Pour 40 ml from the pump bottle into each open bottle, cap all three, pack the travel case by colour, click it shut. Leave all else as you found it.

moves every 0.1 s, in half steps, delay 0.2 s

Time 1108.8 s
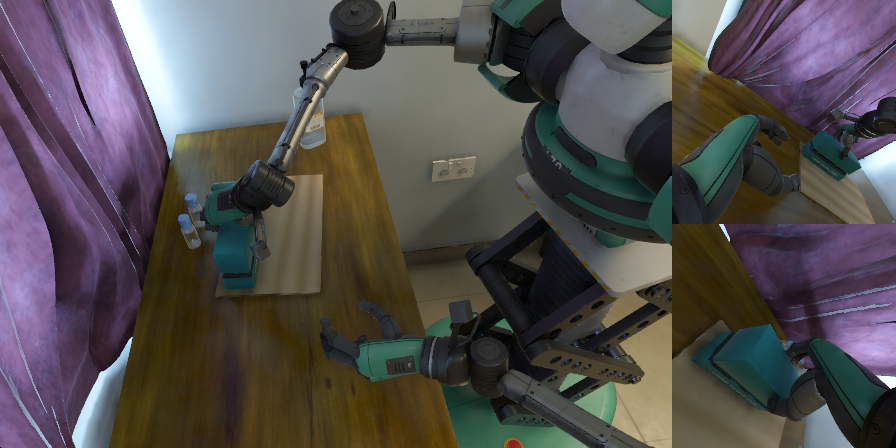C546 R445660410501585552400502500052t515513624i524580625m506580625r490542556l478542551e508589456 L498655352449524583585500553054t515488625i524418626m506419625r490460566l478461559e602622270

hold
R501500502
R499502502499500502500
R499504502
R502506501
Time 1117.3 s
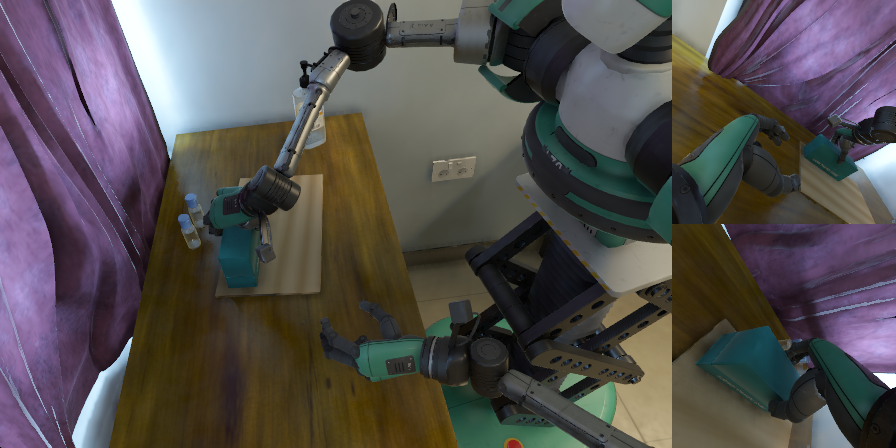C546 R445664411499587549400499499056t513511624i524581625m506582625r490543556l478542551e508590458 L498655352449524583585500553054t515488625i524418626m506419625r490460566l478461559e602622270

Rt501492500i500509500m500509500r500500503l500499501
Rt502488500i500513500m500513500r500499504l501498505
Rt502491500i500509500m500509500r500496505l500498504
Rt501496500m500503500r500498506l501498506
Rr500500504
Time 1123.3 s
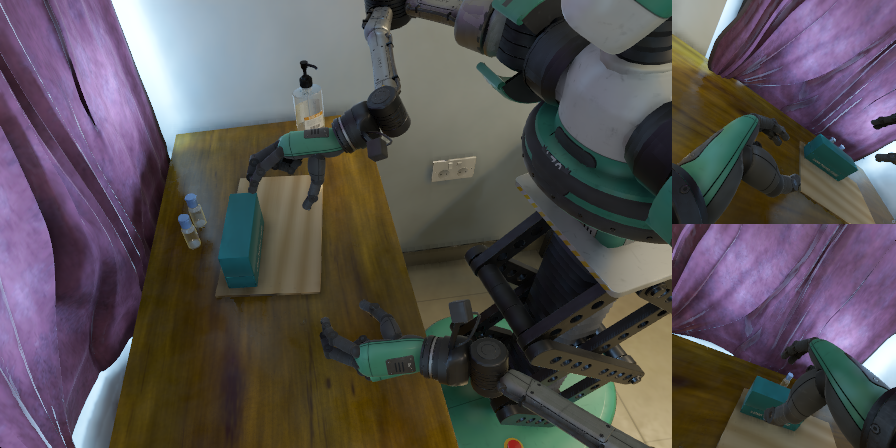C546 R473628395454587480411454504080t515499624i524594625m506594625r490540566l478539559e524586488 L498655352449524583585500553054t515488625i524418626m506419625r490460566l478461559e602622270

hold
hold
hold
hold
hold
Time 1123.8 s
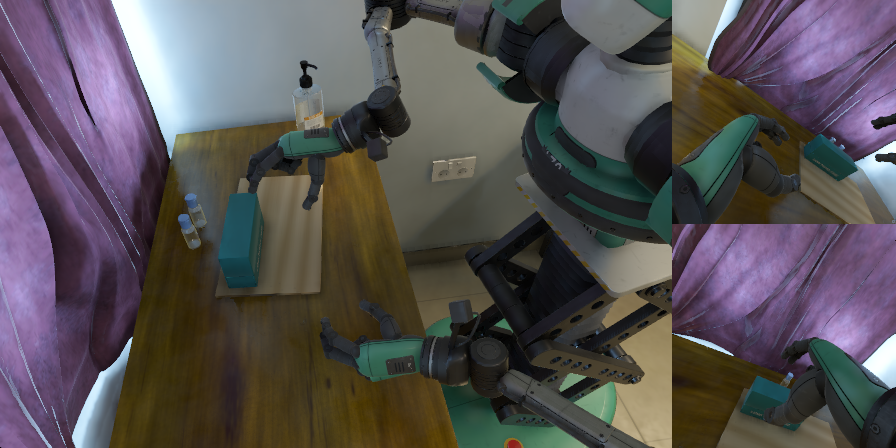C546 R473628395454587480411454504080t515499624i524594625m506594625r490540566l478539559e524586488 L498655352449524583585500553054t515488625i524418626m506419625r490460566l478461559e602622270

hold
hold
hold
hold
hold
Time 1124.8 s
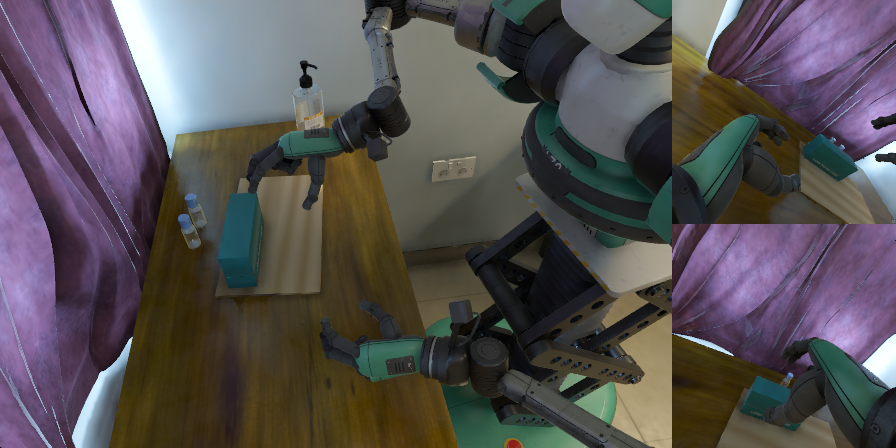C546 R473628395454587480411454504080t515499624i524594625m506594625r490540566l478539559e524586488 L498655352449524583585500553054t515488625i524418626m506419625r490460566l478461559e602622270

hold
hold
hold
hold
hold
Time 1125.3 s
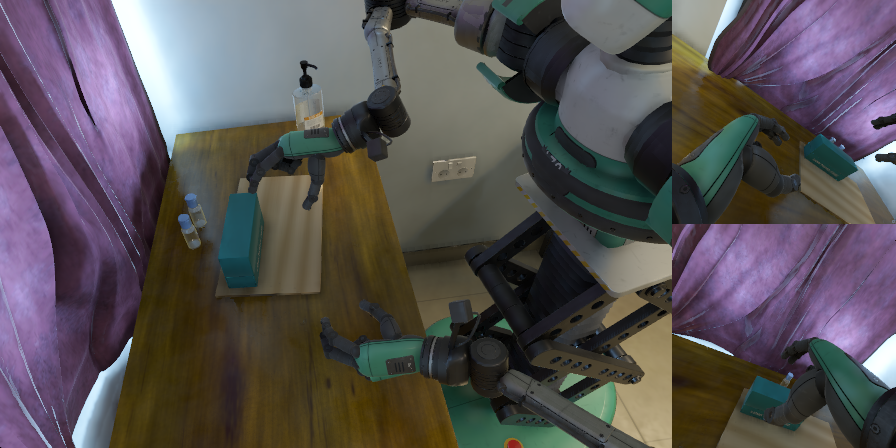C546 R473628395454587480411454504080t515499624i524594625m506594625r490540566l478539559e524586488 L498655352449524583585500553054t515488625i524418626m506419625r490460566l478461559e602622270

hold
hold
hold
hold
hold
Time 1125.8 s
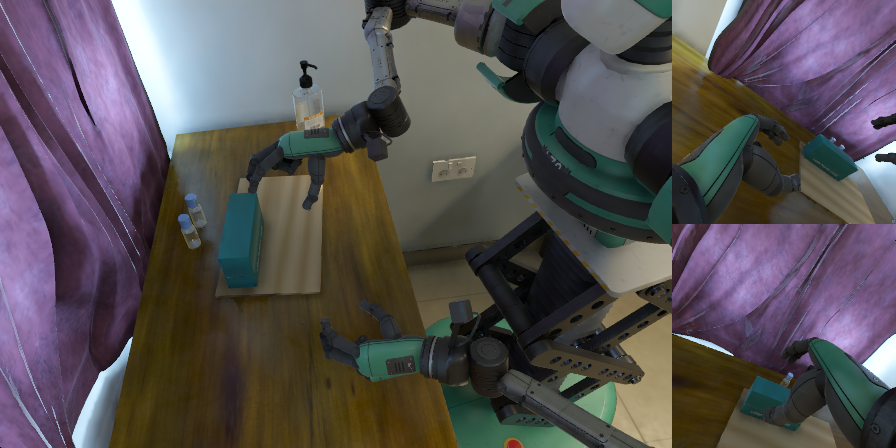C546 R473628395454587480411454504080t515499624i524594625m506594625r490540566l478539559e524586488 L498655352449524583585500553054t515488625i524418626m506419625r490460566l478461559e602622270

hold
hold
hold
hold
hold
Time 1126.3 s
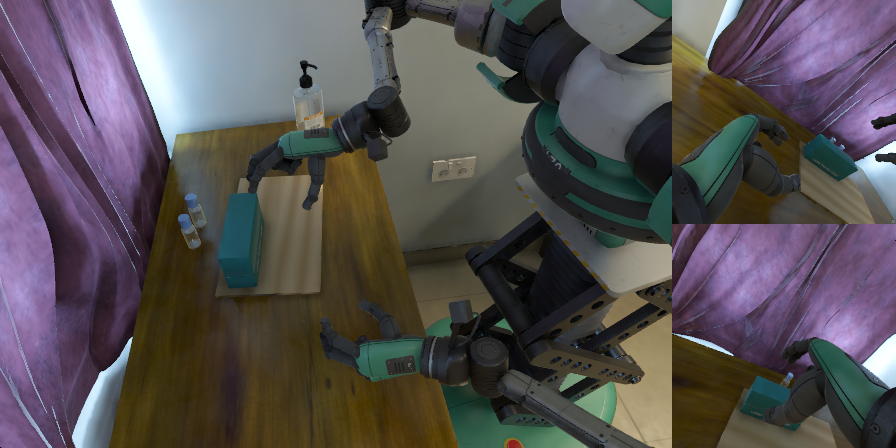C546 R473628395454587480411454504080t515499624i524594625m506594625r490540566l478539559e524586488 L498655352449524583585500553054t515488625i524418626m506419625r490460566l478461559e602622270

hold
hold
hold
hold
hold
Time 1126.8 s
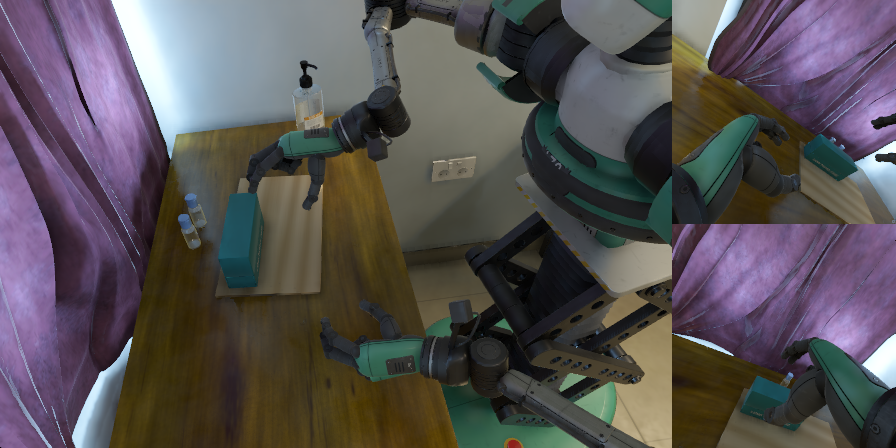C546 R473628395454587480411454504080t515499624i524594625m506594625r490540566l478539559e524586488 L498655352449524583585500553054t515488625i524418626m506419625r490460566l478461559e602622270

hold
hold
hold
hold
hold
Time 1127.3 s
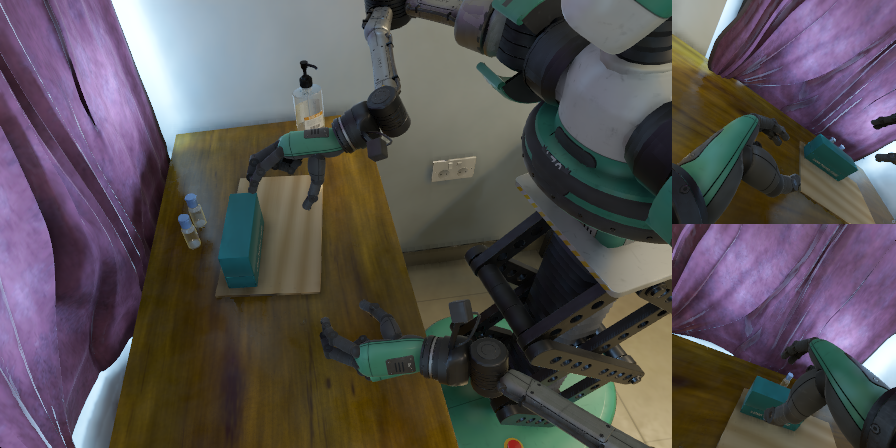C546 R473628395454587480411454504080t515499624i524594625m506594625r490540566l478539559e524586488 L498655352449524583585500553054t515488625i524418626m506419625r490460566l478461559e602622270

hold
hold
hold
hold
hold
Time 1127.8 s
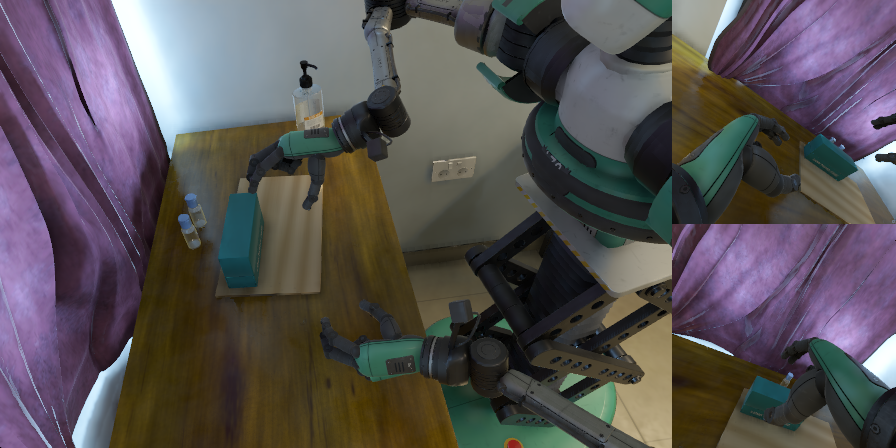C546 R473628395454587480411454504080t515499624i524594625m506594625r490540566l478539559e524586488 L498655352449524583585500553054t515488625i524418626m506419625r490460566l478461559e602622270

hold
hold
hold
hold
hold
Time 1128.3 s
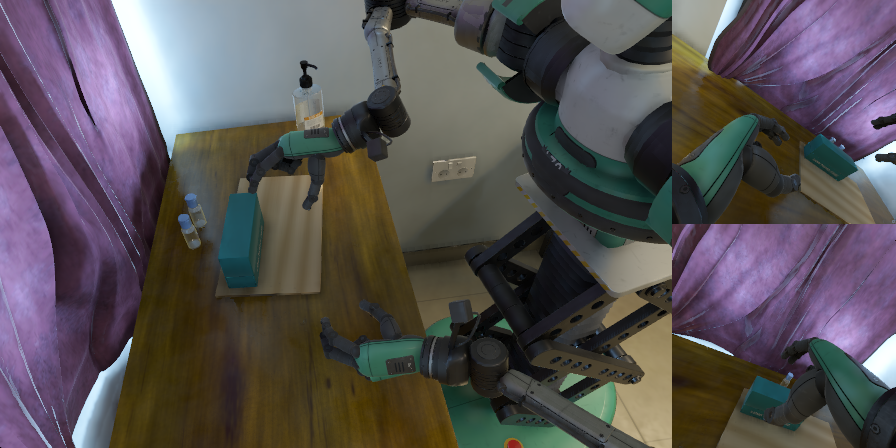C546 R473628395454587480411454504080t515499624i524594625m506594625r490540566l478539559e524586488 L498655352449524583585500553054t515488625i524418626m506419625r490460566l478461559e602622270

done
